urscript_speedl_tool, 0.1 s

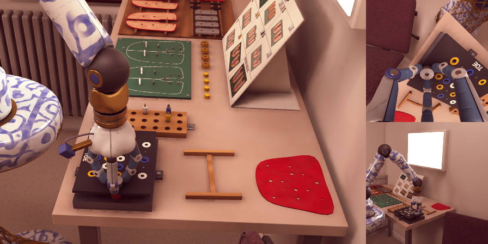R -108 637 683, 0 100 0, -8 0 100, 25, tips 0 -20 146, 18 9 147, -18 12 147. Base. Camera 702, 3 58 81, 100 -4 0

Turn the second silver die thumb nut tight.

speedl(in_tool([0.000, 0.000, 0.000, 0.00, 0.03, 1.92]), a=5)
rq_move(240)
set_thumb([0.000, 0.021, -0.012])
set_index([-0.026, -0.016, -0.017])
set_middle([0.024, -0.014, -0.016])
set_base([0.000, 0.000, 0.00])
